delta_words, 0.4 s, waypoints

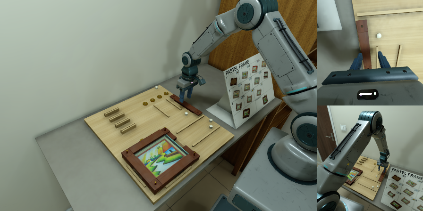R 166 645 860, 0 100 0, -74 0 -67, 47. Base. Camera 731, 3 63 77, 100 -4 0

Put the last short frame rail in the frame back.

R right 10 down 22 away 19 tipaway 0 B500500500
